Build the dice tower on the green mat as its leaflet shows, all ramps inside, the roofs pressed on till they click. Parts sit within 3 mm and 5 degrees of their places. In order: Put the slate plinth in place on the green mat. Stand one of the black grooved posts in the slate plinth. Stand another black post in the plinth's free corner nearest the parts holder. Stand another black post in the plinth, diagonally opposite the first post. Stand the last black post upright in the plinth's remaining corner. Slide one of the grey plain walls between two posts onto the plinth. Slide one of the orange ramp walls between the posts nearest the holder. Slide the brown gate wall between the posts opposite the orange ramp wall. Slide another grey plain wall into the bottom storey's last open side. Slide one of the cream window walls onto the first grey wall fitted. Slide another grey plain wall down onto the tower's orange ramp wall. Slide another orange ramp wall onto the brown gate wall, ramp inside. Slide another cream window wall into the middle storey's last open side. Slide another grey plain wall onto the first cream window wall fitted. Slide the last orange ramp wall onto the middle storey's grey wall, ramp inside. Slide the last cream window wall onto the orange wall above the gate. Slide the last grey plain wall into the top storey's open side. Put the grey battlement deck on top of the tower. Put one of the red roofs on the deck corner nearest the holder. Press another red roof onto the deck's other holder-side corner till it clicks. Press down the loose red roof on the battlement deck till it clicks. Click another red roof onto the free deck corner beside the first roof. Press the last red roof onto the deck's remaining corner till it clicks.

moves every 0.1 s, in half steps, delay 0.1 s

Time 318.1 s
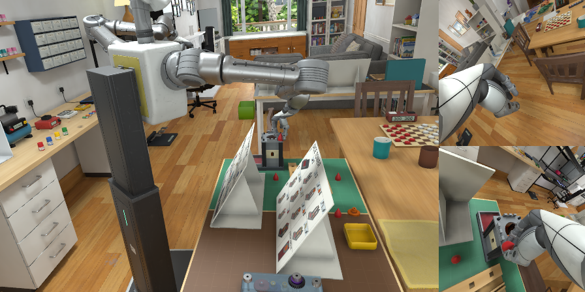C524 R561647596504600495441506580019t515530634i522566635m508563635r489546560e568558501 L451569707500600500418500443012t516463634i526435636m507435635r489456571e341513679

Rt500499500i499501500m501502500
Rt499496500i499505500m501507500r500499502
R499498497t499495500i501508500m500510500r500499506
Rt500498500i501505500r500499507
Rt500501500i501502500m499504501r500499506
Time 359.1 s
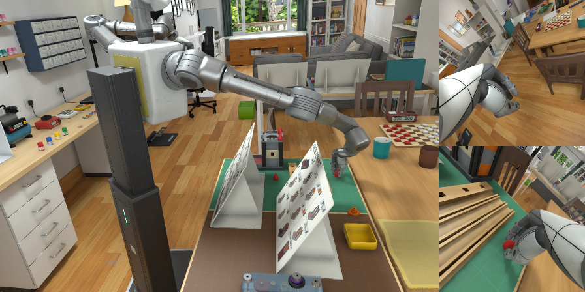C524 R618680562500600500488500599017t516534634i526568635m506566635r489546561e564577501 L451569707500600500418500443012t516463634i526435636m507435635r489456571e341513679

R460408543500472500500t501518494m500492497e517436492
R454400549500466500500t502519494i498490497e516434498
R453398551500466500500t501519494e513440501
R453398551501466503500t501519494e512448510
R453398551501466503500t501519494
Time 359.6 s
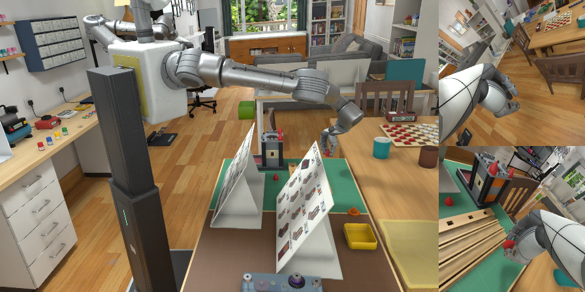C524 R607655574502600500462501593016t516534634i525568635m506566635r489546560e567560498 L451569707500600500418500443012t516463634i526435636m507435635r489456571e341513679

R450400551500464500500t501519494
R443406551500462500500t501519494
R426434552500454500500t501519494e509474537
R409466553499446502500t501519494
R400486552499440502500t501519494
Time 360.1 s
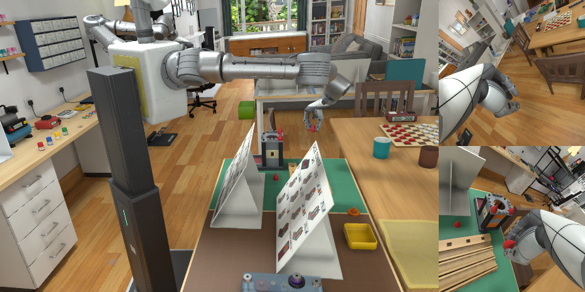C524 R591634588503600501431501572016t516534634i525568635m506566635r489546560e569551504 L451569706500600500418500443012t516463634i526435636m507435635r489456571e341513679

R397496545500440500500t501519494
R391506532500440500500t501519494e505508551
R384512520500440500500t501519494
R381512511498440499500t501519494
R381514507498444499500t501519494
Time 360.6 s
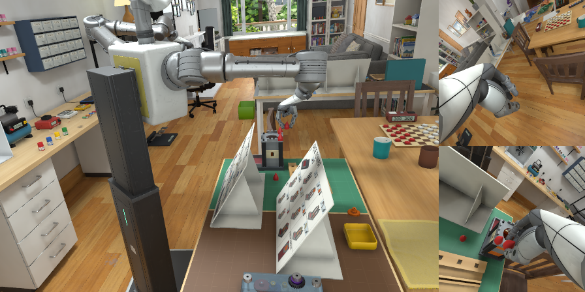C524 R562635598503600502403502524016t516534634i525568635m506566635r489546560e571554516 L451569707500600500418500443012t516463634i526435636m507435635r489456571e341514679

R397522505500450500500t501519493
R420528503500460500500t501519493
R452534500500478500500t501519494e495522533
R484534499500492500500t501519494e496516521
R498520496t501519494
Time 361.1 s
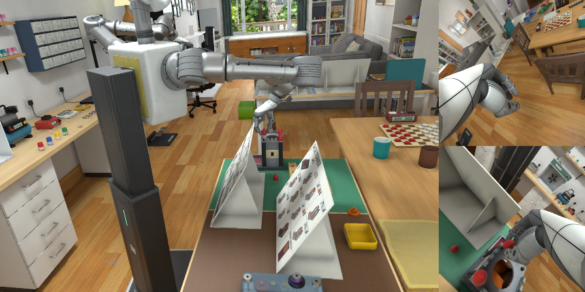C524 R541642600504600503401504489016t516534634i525568635m506566635r489546560e570559525 L451569707500600500418500443012t516463634i526435636m507435635r489456571e341513679

R500506496t501519494
Rt500519494
R499498497t500519494
Rt500519493
Rt500519493
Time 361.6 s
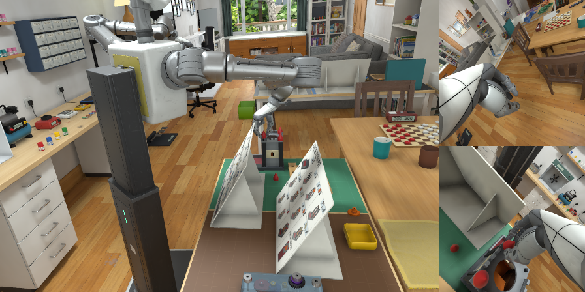C524 R541644599503600503401504488016t516534634i525568635m506566635r489546560e570560525 L451569707500600500418500443012t516463634i526435636m507435635r489456571e341513679

R499500497t500519493
R500500496t500519494
Rt500519494
Rt500519494
Rt500519494
Rt500519494
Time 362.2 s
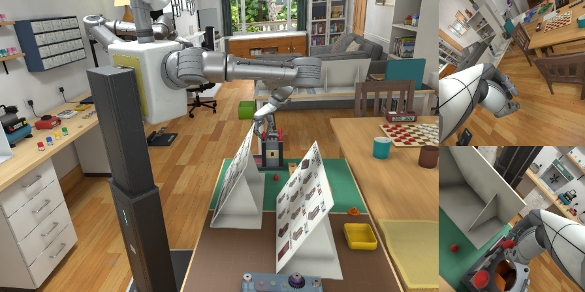C524 R541644599503600503401504488016t516534634i525568635m506566635r489546560e570560525 L451569707500600500418500443012t516463634i526435636m507435635r489456571e341513679

Rt500519493
R499500497498500499500t500519493m500493497
Rt500519493
R497500498499500497500t500519494
Rt500519494
R498500499499502497500t500519494
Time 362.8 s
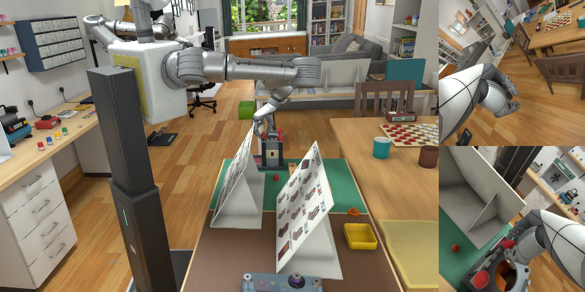C524 R541645599505600502401505488016t516534634i525568635m507566635r489546560e570560525 L451569707500600500418500443012t516463634i526435636m507435635r489456571e341513679

Rt500519494
R499500497498500499500t500519493
R498502496t500519493
R498504496499500497500t500519493
R499506497t499519494
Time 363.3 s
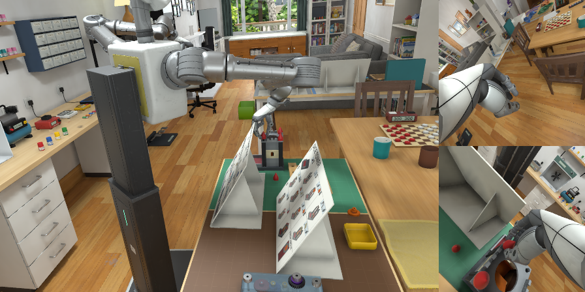C524 R541645599506600500401506489016t516534634i525568635m507566635r489546560e570560526 L451569707500600500418500443012t516463634i526435636m507435635r489456571e341513679

R499510497499500497500t499519494
R499512497t499519494
Rt499519494
Rt499519493
Rt499519493
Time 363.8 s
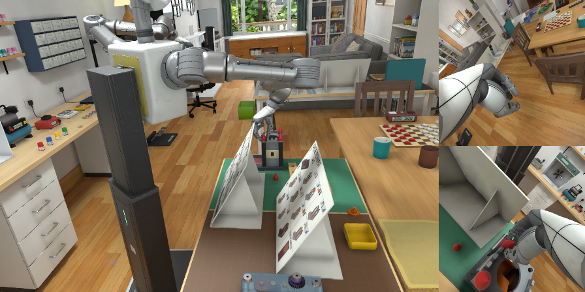C524 R541647599508600500401508489016t516534634i525568635m507566635r489546560e569561526 L451569707500600500418500443012t516463634i526435636m507435635r489456571e341513679

Rt499519493
Rt501529489i498485495m499488495
Rt502536484i497481493m499484493
R499500497t502536483
R499502497t502537483i497480493m500484493
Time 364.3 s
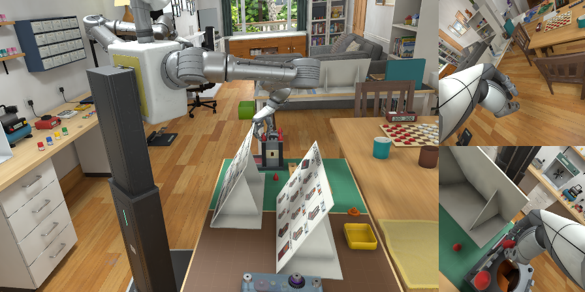C524 R541647599508600500401508489015t516535634i525568635m506565635r489546560e569561526 L451569707500600500418500443012t516463634i526435636m507435635r489456571e341513679

R499506497t502536483m500484492
R499510497t502536483m499483492
R499516497t502537483
R499522497t502537483
R500524496t504537483m500483492
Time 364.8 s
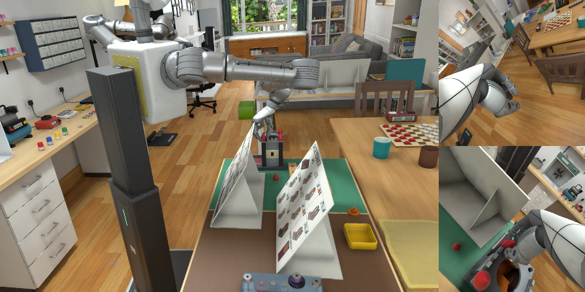C524 R541648599508600500401508489014t516535634i526567635m506564634r489546560e569562527 L450569707500600500418500443012t516463634i526435636m507435635r489456571e341513679

Rt505537483
Rt505537483
Rt505537483
Rt505537482
R500520493t505537482
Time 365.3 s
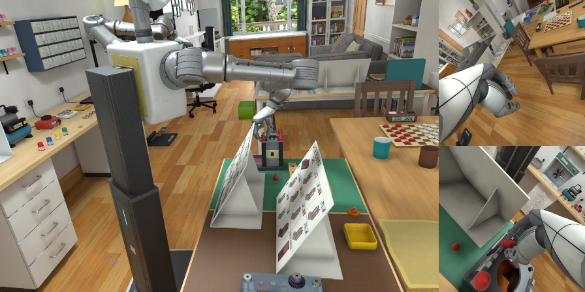C524 R541648600507600501401507489014t516535634i527566635m507564634r489546560e569562527 L450569707500600500418500443012t516463634i526435636m507435635r489456571e341513679

R499514494t505537483m498484492
R500508496t505537483
R500504496t505537483
R499500494t505537483
R498498496t504537483
R498496496t504537483
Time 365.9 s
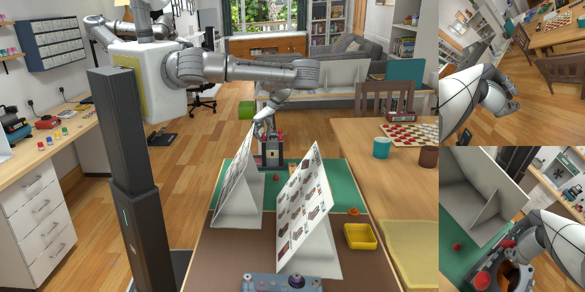C524 R541648599508600500401508489014t516535634i526567635m506564635r489546560e569562526 L451569707500600500418500443012t516463634i526435636m507435635r489456571e341513679

R498492496t504536483i496480492m500483491
Rt504536483
Rt504536483
Rt504536483
Rt504536483
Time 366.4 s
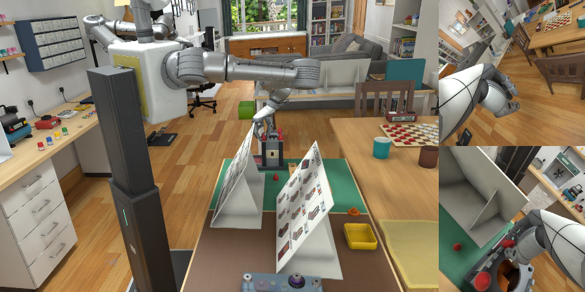C524 R541647599508600500401508489014t516536634i526567635m506565635r489546560e569561526 L451569707500600500418500443012t516463634i526435636m507435635r489456571e341513679

Rt504536483
R499498497t504536483
R499502497t504536483
R499504497t502519494i498490497m500491496
Rt500501500i500500501m500499500
Rt500499500i500501500m500501500
R499500497
Rt500500499i500501499m500501499
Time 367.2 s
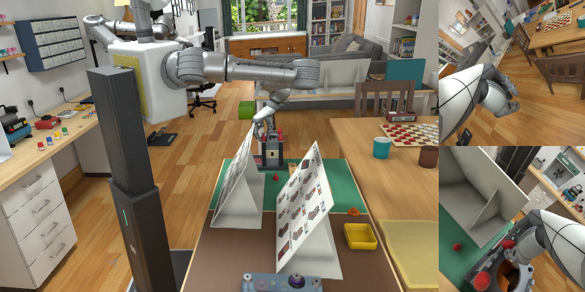C524 R541648599508600500401508489018t516533634i527569636m506566635r489546560e569562526 L451569707500600500418500443012t516463634i526435636m507435635r489456571e341513679

Rm500501500
Rt499496500i500505500m500505500r500500501
Rt499493500i499507500m500509500r500498505
Ri499505500m500507500r500499506
Rt500497500i499501500r500499506
R499484497r500499505
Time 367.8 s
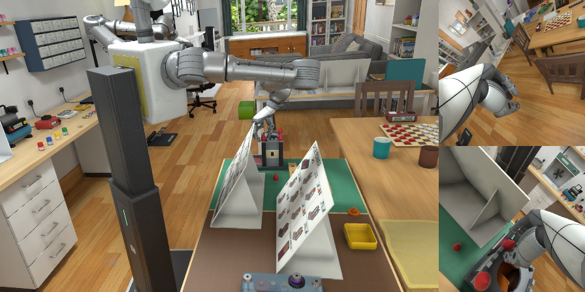C524 R541648599508600500401508489033t515526634i526576635m506575635r489545566e569562526 L451569707500600500418500443012t516463634i526435636m507435635r489456571e341513679

R499458497m500499500r500499504
R516440498500504500500t500498500i500502500m501502500r500499503e507460490
R545432496501514503500e506456483
R574430496501522503500m500502500
R596434495501526503500
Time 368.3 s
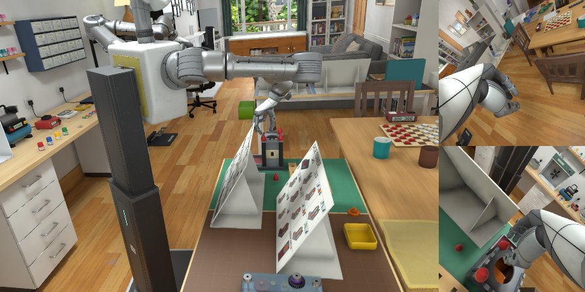C524 R547635599507600500400507496036t514524634i526577635m507577635r489543571e571552522 L450569707500600500418500443012t516463634i526435636m507435635r489456571e341513679

R604442491502532504500
R602448483502538504500
R577468466501544503500e499476450
R538500446501550503500e495484427
R501538436503546502500e489500421
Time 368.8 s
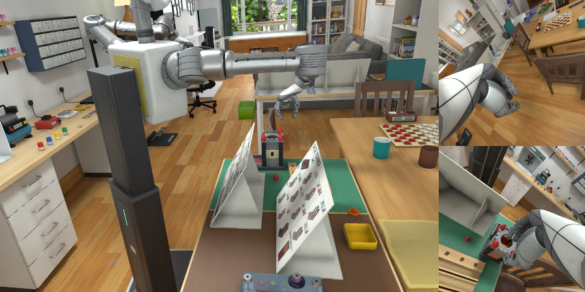C524 R571623594503600499405503531037t514524634i526577635m507577635r489543571e570546508 L451569707500600500418500443012t516463634i526435636m507435635r489456571e341513679

R469576442503532502500
R451598451502522501500
R446606455499518502500
R446606458501518503500
R446606455502520501500e488542471
